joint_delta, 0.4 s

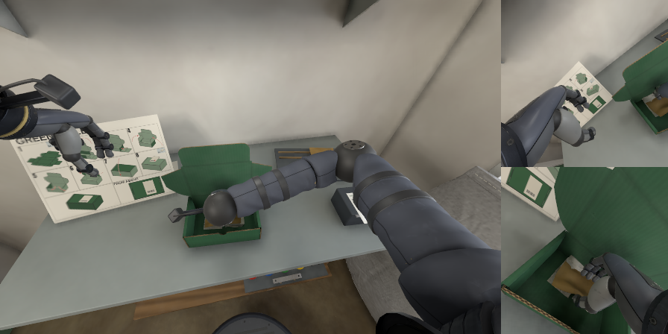R joints 79 14 -102 113 38 -88 103, 454 34 895, 0 0 -100, 100 3 0, 41, tips 15 19 124, 21 74 125, 4 74 125, -12 75 121, -28 77 110. L joints 83 61 -47 128 76 -105 57, 447 249 1175, 0 0 -100, -100 0 0, 40, tips 15 -19 124, 24 -74 125, 6 -74 125, -10 -40 66, -21 -39 60. Torso joints 712. Base. Camera 131 -13 1426, 70 -11 -71, -16 -99 0

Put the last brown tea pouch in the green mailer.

R565585551618576455485499t500500499m500499500r500500500l500500500 L502497499499500497501501t500500500i500500500m500501500l500500500 B500500500
